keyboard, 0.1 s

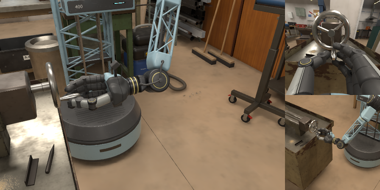R -214 405 634, -92 1 -39, -39 0 92, 17, tips 0 -18 175, 30 9 177, 0 22 178, -30 9 177. Camera 1223, 0 53 85, 100 0 0

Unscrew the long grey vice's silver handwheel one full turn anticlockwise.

> a3 r2 w6 x3 thumb 0 2 -1
